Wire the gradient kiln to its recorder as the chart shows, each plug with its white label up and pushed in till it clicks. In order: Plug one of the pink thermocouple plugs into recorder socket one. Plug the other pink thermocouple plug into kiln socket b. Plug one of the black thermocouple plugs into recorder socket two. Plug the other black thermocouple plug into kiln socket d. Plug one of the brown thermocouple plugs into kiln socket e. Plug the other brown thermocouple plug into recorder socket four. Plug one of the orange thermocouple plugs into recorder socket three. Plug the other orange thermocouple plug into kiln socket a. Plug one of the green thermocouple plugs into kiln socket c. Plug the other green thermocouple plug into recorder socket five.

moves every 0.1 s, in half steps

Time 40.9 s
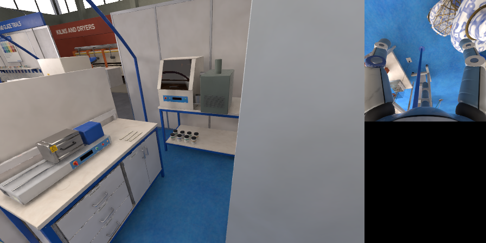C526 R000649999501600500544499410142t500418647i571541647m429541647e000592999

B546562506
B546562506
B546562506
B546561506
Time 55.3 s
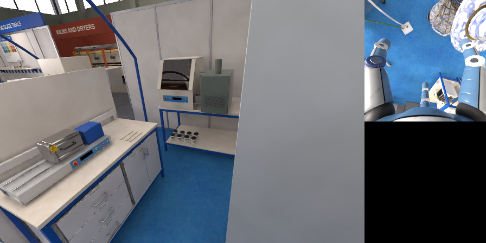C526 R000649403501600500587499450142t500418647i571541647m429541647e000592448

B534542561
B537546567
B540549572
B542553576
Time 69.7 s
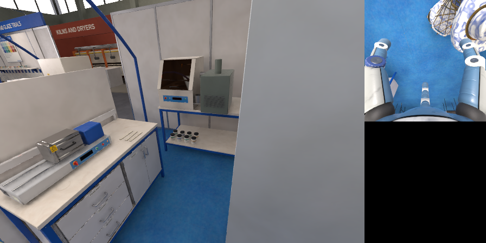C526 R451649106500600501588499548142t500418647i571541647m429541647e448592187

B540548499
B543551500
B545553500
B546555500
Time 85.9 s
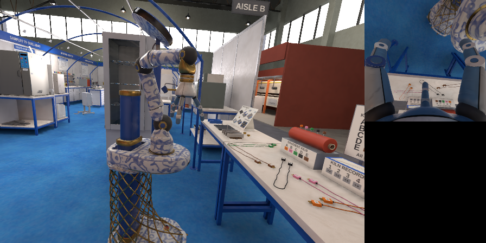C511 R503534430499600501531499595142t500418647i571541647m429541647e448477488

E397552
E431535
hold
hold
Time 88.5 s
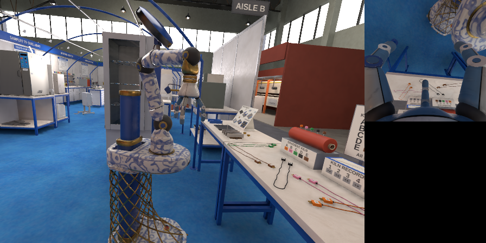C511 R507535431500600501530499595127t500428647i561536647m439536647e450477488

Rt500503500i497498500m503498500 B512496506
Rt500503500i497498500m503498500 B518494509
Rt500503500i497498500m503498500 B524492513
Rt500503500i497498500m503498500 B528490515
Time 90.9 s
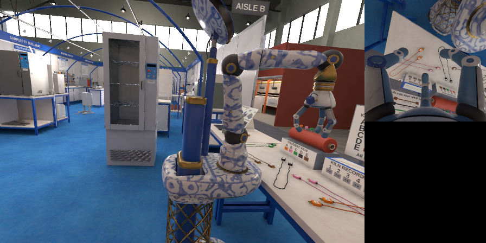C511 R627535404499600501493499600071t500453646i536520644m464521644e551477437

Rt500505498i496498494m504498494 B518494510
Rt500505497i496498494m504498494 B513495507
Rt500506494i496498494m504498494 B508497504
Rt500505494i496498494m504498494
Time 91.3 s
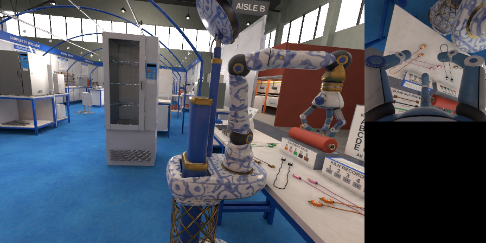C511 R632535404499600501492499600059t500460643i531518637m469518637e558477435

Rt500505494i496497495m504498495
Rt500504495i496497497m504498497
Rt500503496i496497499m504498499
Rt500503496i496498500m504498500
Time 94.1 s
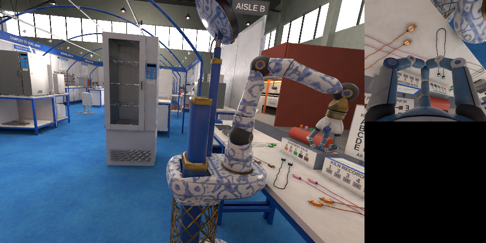C511 R652559424495598517477482596004t500490632i508505632m491505632e589473454

R566576555514486499500
R564578553516486501500
R564578555516488501500
R564576559516488501500
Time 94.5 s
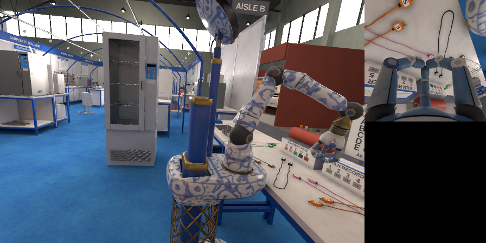C511 R667578438490596527468471590004t500490632i508505632m491505632e614481466

R564574559516488501500
R566572559516488501500e581558516
R566570559516488501500
R565568561514488503500
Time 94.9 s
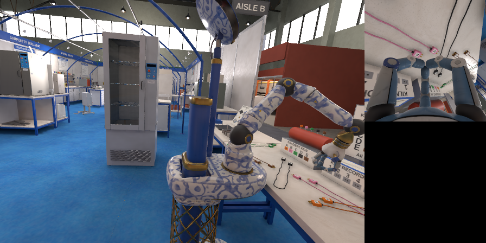C511 R679591449485592535462462584004t500490632i508505632m491505632e631494470

R558556555512490503500
R550542548512492501500
R537526535510494499500
R524514524506496500500
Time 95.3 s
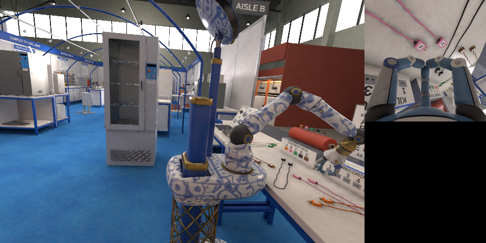C511 R690600458480589541457455578004t500490632i508505632m491505632e642504470

R513506513
R506502504
hold
hold
Ri503501505m498501505
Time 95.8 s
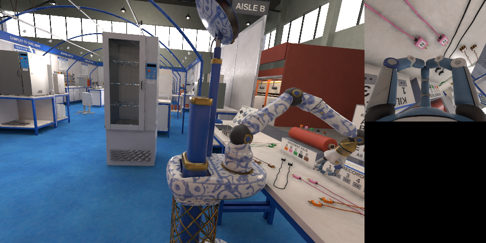C511 R691601460480589542457454578004t500490632i509505633m491505633e643505470

Ri512506507
Ri512507507m498502505
Ri511506506m497502505
Ri507504505m496502505
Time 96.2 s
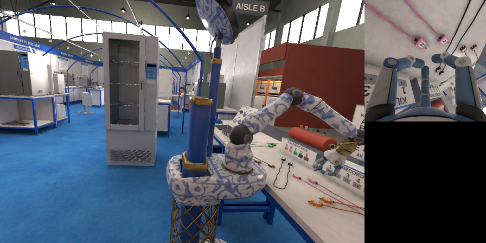C511 R691601460480589542457454578017t500490633i522512642m487508640e643505470

Ri505503504m496502505
Ri505503504m495503505
Rm495503504
hold
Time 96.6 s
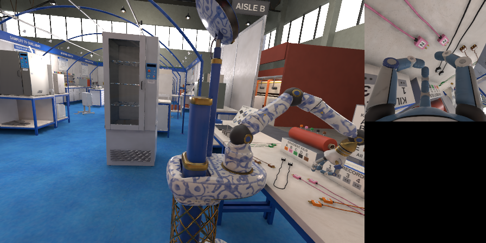C511 R691601460480589542457454578026t500490633i527515646m481511646e643505470

hold
hold
hold
R498504498
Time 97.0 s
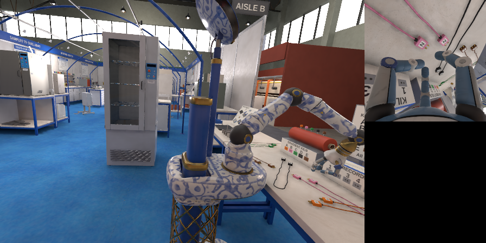C511 R691601460480589542457454578027t500490633i527515646m480511646e643505470

R498512498
R498522496e508512505
R496530494500502500500e512516505
R496540494
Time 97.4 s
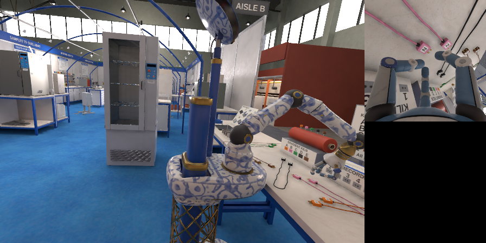C511 R691606459480589542458454578027t500490632i527515646m480511646e644508470

R495548492500502498500
R498546496
R498538498
R500526500
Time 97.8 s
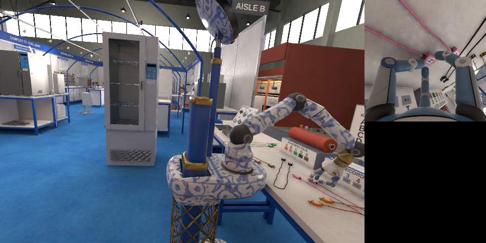C511 R690615458481589542458454578027t500490632i527515646m480511646e647512469

R498516500
hold
hold
hold
hold
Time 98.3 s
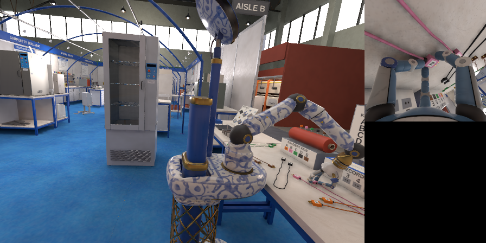C511 R690617458481589542458454578027t500490632i527515646m480511646e648513469

Ri491495500m508495500
Ri490494500m516491492
Ri483491493m516491491
Ri483491492m517492490
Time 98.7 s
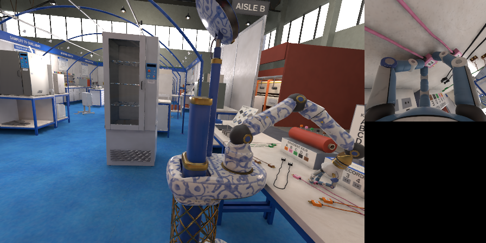C511 R690617458481589542458454578018t500489633i523511646m486504644e648513469

Ri483493493m518495490
Rm519497490
Rt500502499i484495494
Rm518497490
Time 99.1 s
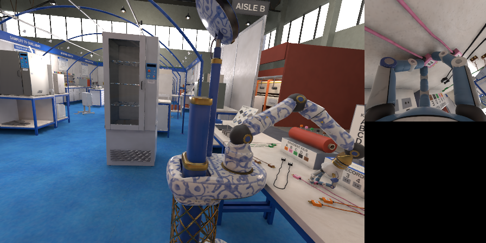C511 R690617458481589542458454578017t500489633i523510646m487504644e648513469

hold
Ri483495494m518496490
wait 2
R500490500
R500480500500502500500
R500472502500508500500e489486507
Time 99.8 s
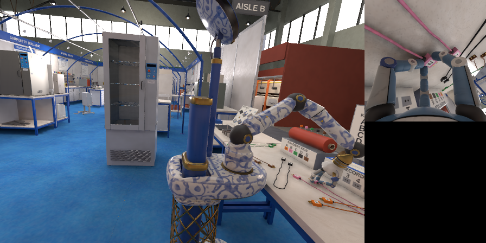C511 R690615458482589542458454578017t500489633i523510647m487504644e647511469

R500468502500514500500
R500470502500522500500
R498476502500530502500
R500480502500534500500
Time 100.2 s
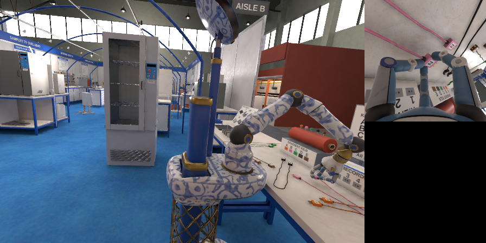C511 R690609459488589544471454584017t500489633i523510647m487504644e643506470

R500482504500536500500
R500482504500536500500
R500480506500536500500e477478512
R499482508502536500500e477478514
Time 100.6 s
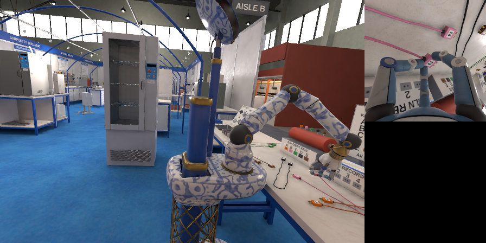C511 R691605460500589546494454589017t500489633i523510647m487504644e639501471

R499484508500536500500
R501484510500536500500
R501484512500536500500
R501486516500536500500
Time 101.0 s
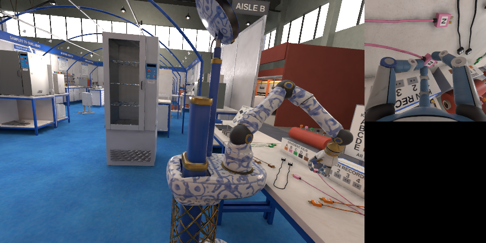C511 R691602462513589544518454587017t500489633i523510647m487504644e633496474

R501490516500536500500
R501494518500536500500e472486522
R503494518500536500500
R502496520500536500500
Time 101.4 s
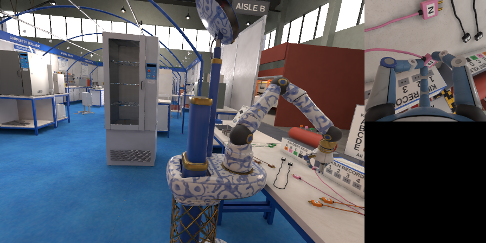C511 R692600465524589539540454579017t500489633i523510647m487504644e627492478

R504498520500536500500
R504500520500536500500
R507502519500536500500
R509502517500536500500
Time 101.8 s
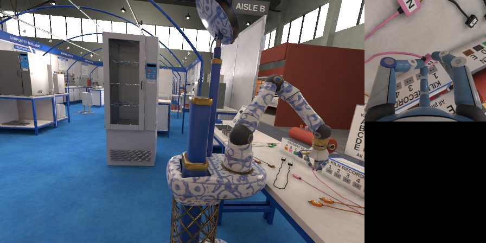C511 R693600469532589532558454568017t500489633i523510647m487504644e621490481

R511504517500536500500e484500527
R511506515500536500500e486504529
R511508513500536500500e490506527
R513508511500536500500e492506525
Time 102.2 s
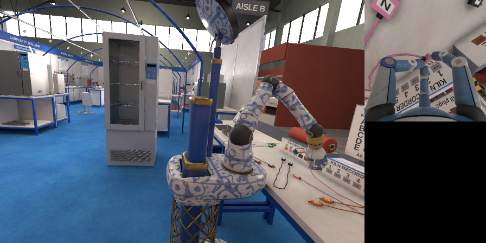C511 R696602472540589521576455547017t500489633i523510647m487504644e618490487

R515508509500534500500e496510526
R521514508500526500500e506518525
R528520506500516500500e516524521
R528518504500508498500e521524514
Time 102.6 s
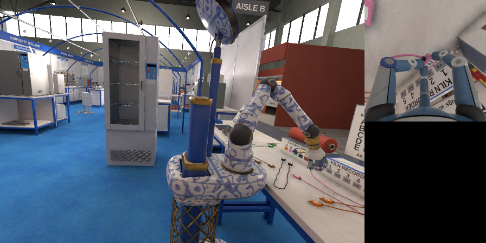C511 R700605473543589513583455532017t500489633i523510647m487504644e620494492

R522514502
R510508501
hold
hold
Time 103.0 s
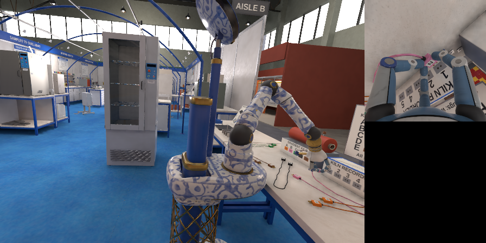C511 R703607474544589513583454531017t500489633i523510647m487504644e622496493

R500498500
hold
R504498500
R508500499
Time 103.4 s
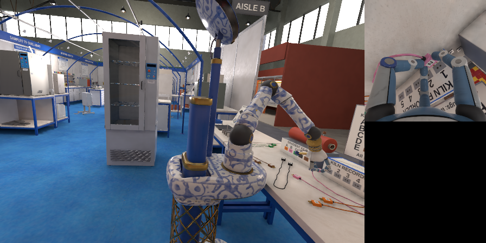C511 R703607474544589513583454531017t500489633i523510647m487504644e622496493

R512500499502502502500
R512500499
R510500499
R510500499
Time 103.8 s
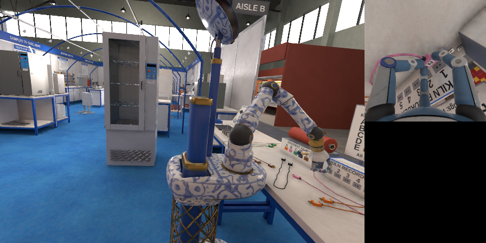C511 R706607473543589513584455530017t500489633i523510647m487504644e624498493

R512500501502502500500
R512500501
R510500499
R510500499
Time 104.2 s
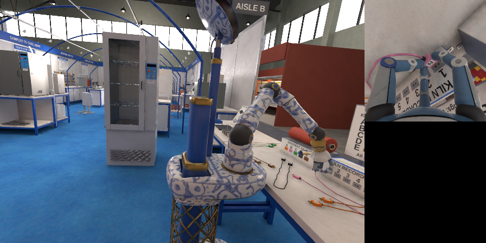C511 R709607473543589513584455529017t500489633i523510647m487504644e625499493

R510500499502502502500
R510500499
R510498501
R510498501
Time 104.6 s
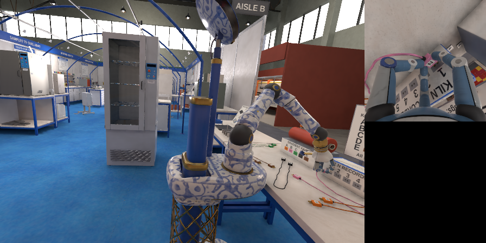C511 R711607474542590514585455528017t500489633i523510647m487504644e627500493

R510500501
R510500501500502500500
R510500501500504502500
R512498503500506502500
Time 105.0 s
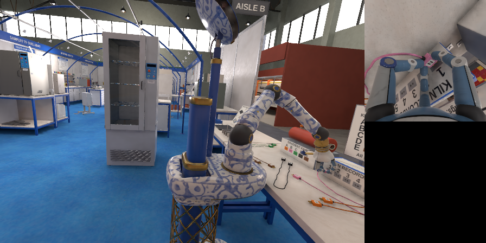C511 R712607474542590513586456526017t500489633i524509647m487504644e628502494

R514498503500506502500
R516500503500506500500
R514500501500506500500
R516500501500506502500i482498494
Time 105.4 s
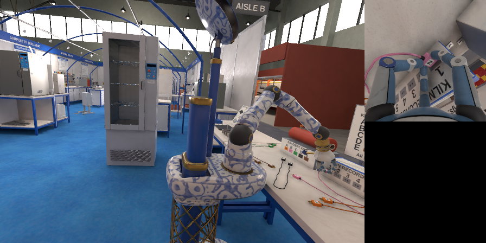C511 R714607474541591511588457523018t500487633i524507646m488503643e628503495

R520500504t500504498i482499494
R520500504500504500500i482501494m516498491
R514502501500502498500
R504500500500498498500
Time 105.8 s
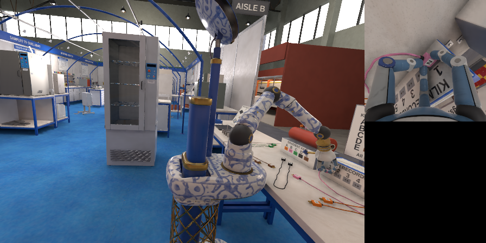C511 R715607474541591510588458521018t500487633i524506646m488502643e629505496

R500500500500496498500
R496500500500496498500
R492500499500496496500
Ri483499494
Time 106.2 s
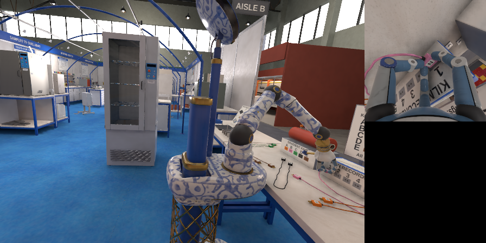C511 R715607474542590512587456524017t500490632i523510646m487504644e629503495

R496498500500498500500t500501500i483497494m517496490
Rm518495490
hold
Ri497501498m506500496
Ri510506500m492504499
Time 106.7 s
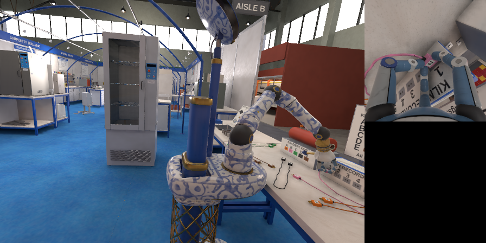C511 R714607474542590512587457525018t500490633i524511646m486505644e629503494

Ri509505499
Ri510505499m492504498
Ri502502500m493505501
Ri498501501m498503503
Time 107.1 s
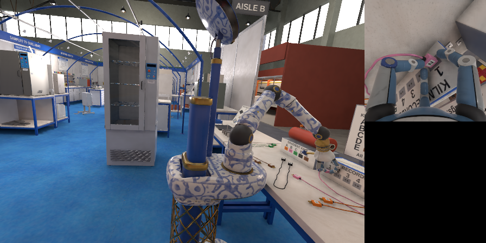C511 R714607474542590512587457525031t500490632i533516646m478509642e628502494

Ri496500501m503502503
Ri496499500m509501502
Rm511502501
Rm508503502
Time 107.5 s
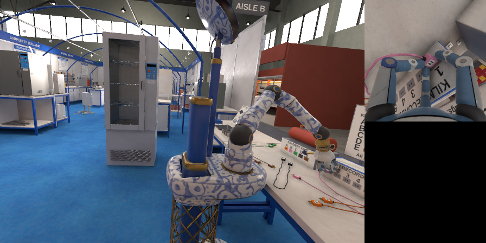C511 R714607474542590512587456524025t500490633i528515646m485511646e628502494

Rm501503502
Rm495503501
Rm489502499
Rm490500498
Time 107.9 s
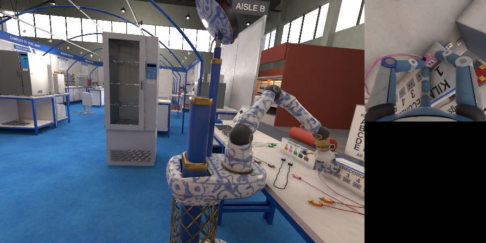C511 R714607474542590512587457524026t500490633i528515646m482511646e628502494

R498494498m489499498
R492484497m491501498e488492505
R480474496500496500500m496503500
R470466496500492500500m504502502
